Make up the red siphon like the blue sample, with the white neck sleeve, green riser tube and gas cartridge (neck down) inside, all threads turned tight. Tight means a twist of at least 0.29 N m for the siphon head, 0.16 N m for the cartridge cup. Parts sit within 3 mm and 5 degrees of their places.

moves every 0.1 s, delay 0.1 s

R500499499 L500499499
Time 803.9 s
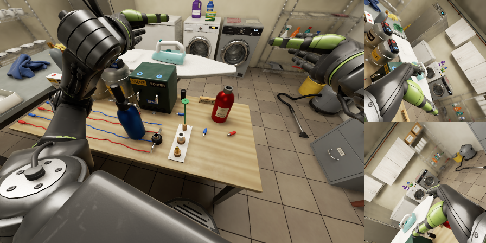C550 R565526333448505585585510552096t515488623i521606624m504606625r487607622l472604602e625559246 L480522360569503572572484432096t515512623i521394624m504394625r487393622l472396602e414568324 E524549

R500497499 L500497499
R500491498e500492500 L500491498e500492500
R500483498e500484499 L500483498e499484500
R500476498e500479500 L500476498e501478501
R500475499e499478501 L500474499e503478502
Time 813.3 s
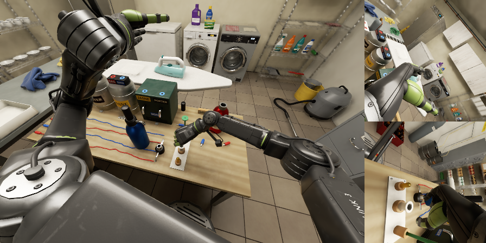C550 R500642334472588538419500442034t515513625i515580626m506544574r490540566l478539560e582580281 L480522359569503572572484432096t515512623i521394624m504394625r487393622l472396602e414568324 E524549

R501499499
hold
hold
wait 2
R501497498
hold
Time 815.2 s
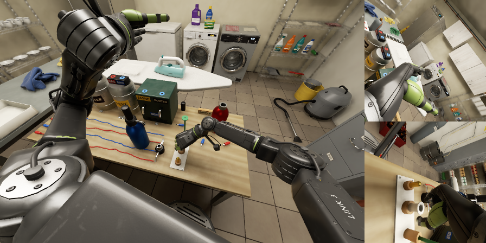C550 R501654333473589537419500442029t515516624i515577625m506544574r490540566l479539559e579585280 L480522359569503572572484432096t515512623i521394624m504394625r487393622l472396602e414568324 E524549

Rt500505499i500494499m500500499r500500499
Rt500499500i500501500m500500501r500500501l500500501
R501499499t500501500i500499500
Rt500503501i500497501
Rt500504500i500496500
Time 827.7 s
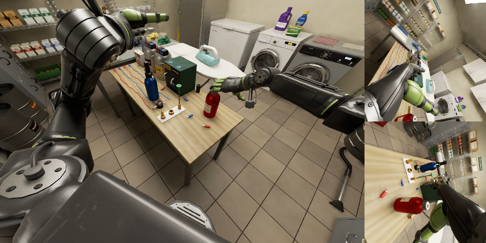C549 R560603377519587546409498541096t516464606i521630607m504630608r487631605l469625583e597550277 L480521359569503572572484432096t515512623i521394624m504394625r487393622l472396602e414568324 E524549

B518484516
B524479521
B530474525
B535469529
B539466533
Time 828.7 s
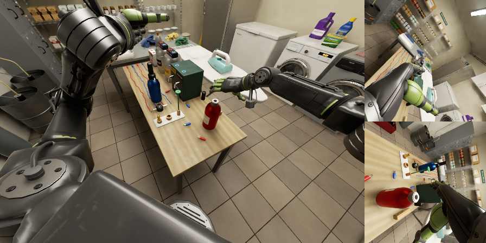C550 R560603377519587546409498541096t516464606i521630607m504630608r487631605l469625583e598550277 L480521360569503572572484432096t515512623i521394624m504394625r487393622l472396602e415568324 E524549

B555454546
B555455546
B554456545
B553456545
B551457543
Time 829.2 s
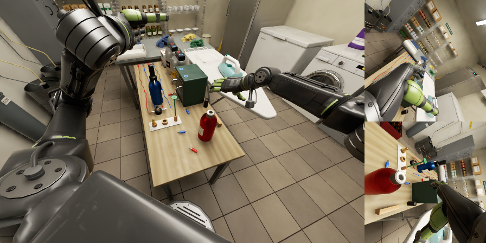C550 R559603377519587546409498541096t516464606i521630607m504630608r487631605l469625583e597550277 L480521359569503572572484432096t515512623i521394624m504394625r487393622l472396602e413568324 E524549

B548459541
B545462538
B542465535
B537469531
B532473528
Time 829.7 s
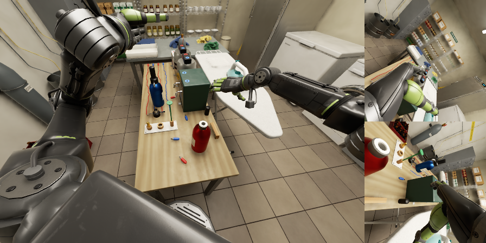C550 R559603377519587546409498541096t516464606i521630607m504630608r487631605l469625583e597550277 L480521359569503572572484432096t515512623i521394624m504394625r487393622l472396602e413568324 E524549

B527477523
B522481519
B516485514
B510491509
B504496503
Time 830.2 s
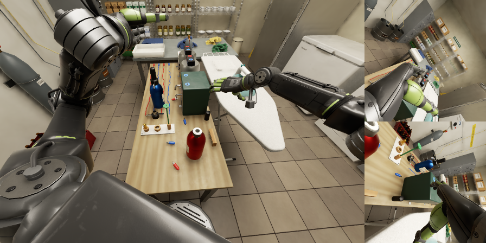C550 R559603377519587546409498541096t516464606i521630607m504630608r487631605l469625583e597550276 L479521359569503572572484432096t515512623i521394624m504394625r487393622l472396602e413568323 E524549

hold
hold
hold
hold
hold
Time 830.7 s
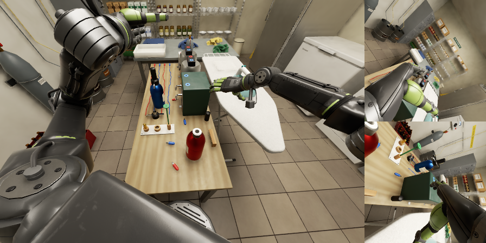C550 R560603377519587546409499541096t516464606i521630607m504630608r487631605l469625583e598550277 L480521359569503572572484432096t515512623i521394624m504394625r487393622l472396602e414568324 E524549

hold
hold
hold
hold
E501499
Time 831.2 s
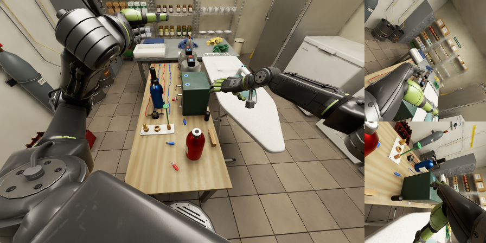C550 R560603377519587546409498541096t516464606i521630607m504630608r487631605l469625583e597550277 L480521359569503572572484432096t515512623i521394624m504394625r487393622l472396602e414568324 E524549

E507487
E518469
E525457
E522463
hold
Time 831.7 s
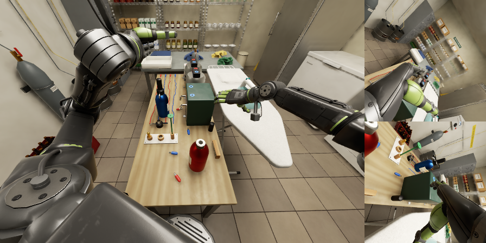C544 R568605373522587545411498546096t516464606i521630607m504630608r487631605l469625583e600552270 L487523359573503568568484428096t515512623i521394624m504394625r487393622l472396602e419570328 E527544

hold
hold
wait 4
Lm500503500
Li498500500m500520498r500513502l500503502
Li496500500m500547483r501546492l502524507
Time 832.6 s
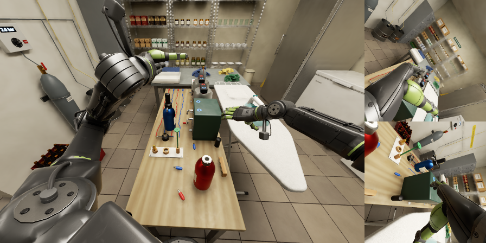C539 R575607369524587544414498550096t516464606i521630607m504630608r487631605l469625583e602554265 L493525359576503565564484425096t515512623i521394624m504394625r487393622l472396602e424572331 E530539

Li495500500m502556459r502561468l506556494
Lm502540454r502551450l507561465
Li498500500m502516466r501521456l504539454
Lr501505475l502511464
Ll500500488
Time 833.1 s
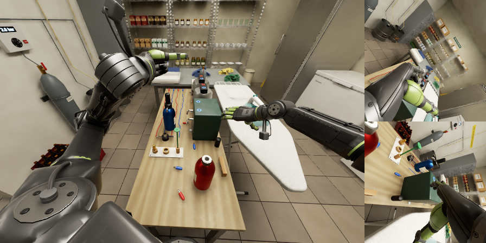C539 R575607369524587544414498550096t516464606i521630607m504630608r487631605l469625583e602554265 L493525359576503565564484425072t515512623i516396624m506456579r490460577l479462575e424572331 E530539

Rt499502502i500496503m500498502r500497503l501498503 Lt500498501i499502501r501500496l501499494
R499500497498502501500t500509509i500488510m500488510r500488509l503490511 L500501499499502502500t500488501i500511501
R498502494496504503500t500508508i500498501m500499500r500493505l502495506 L500505500497505504500i500512501
R495504490493508506500t500499500i500498501m500499501r500497502l501499502 L499511502495509507500t500487501i500512500r500500499
R493507487489512509500t500501501i500495503m500495504r500496503l501497503 L499516504493514511500i500512500
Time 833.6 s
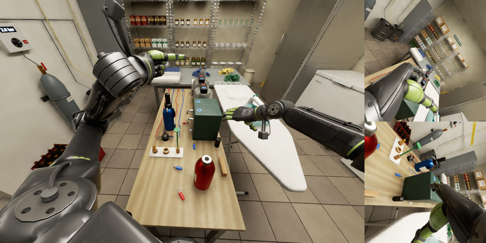C539 R574608368523588540415498553096t515470613i521623614m504624614r488623611l471618591e601553265 L493526359578506562562484423059t515504625i515405626m506456574r490460567l479461560e422572330 E530539

R491510483486517512500t500501501i500495504m500495504 L499522506492518515500t500495498i500513500
R489513479483521516500t500504502i500495503m500494504 L499528507491522519500t500491499i500506500
R489515477483522519500t500503502i500498502m500497502l500499501e502499499 L500531508491525522500t500489500i500505500
R490516476483523522500t500503501e506502495 L501532508492527524500t500493500i500508499m500500499
R491517475485524524500 L502533509494527525500t500499500i500501500m500501500
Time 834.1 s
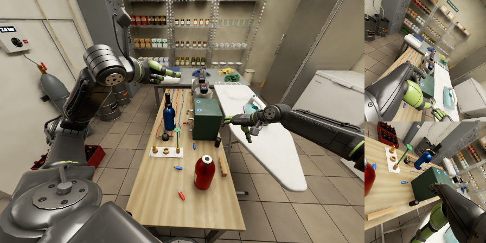C539 R568615358507599510437497578096t515472614i521619616m504620617r488619614l472616594e602551264 L493541363588539528536486408038t515490624i515418625m506456574r490460566l479461559e407573320 E530539

R490518473487524525500t500503501 L502533509497527525500t500494500i500507500
R490519472489524526500t500501501i500498501m500499501 L503534508500527525500t500499500i500497500m500500501
R490519472492524527500t500501501i500499500m501500500 L503534507503527525500i500498500
R490519472494524527500e521514477 L503534507505526525500t500501500
R490519471497524528500e518512476 L503534506508526525500e512503509
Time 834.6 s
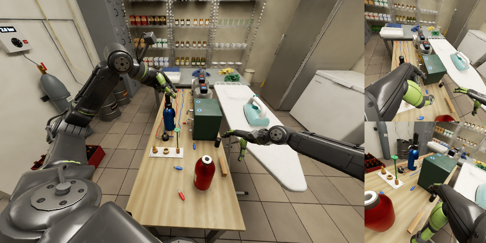C539 R561625343461592495480497598096t515476616i521617617m504618618r488619614l472615594e612557255 L493562366563576485491488401031t515485624i515422625m506457575r490460566l479461559e409573322 E530539

R489520470500524528500 L503535506510527524500e516503510
R488521470502523528500m499500500 L503535505512527523500e517507509
R487521470505523528500 L504536504514527521500e511508505
R487521469507524527500 L504536503517527520500
R487520469509524525500 L503535502519526518500
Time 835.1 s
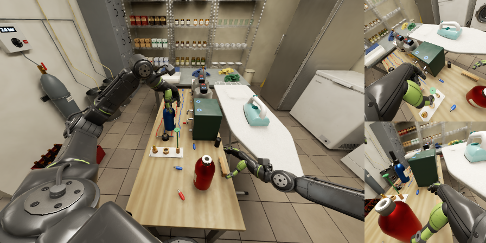C539 R552635329423559522525498597096t515476616i521617617m504619618r488619614l472615594e620565243 L493583370515597482448493415032t515486624i515421625m506456575r490460566l479461559e417576326 E530539

R486520471511523524500 L502536501520526516500
R487517475512520521500 L501536502521526514500
R489514479511517517500e484547486 L501536502521526512500
R492510485509513512500 L501532501519523509500
R494507489506508508500 L500526500516519507500m500500499
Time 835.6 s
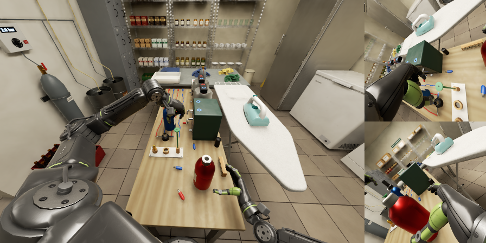C539 R545644315424516563564500577096t515476616i521617617m504619618r488619614l472615594e615598231 L493605374486596524412499453032t515486624i515421625m506456575r490460566l479461559e412581322 E530539

R497503494504504504500 L500518500512514504500
L500512499508510502500
L500506499505505501500
R501499499500500500500
hold
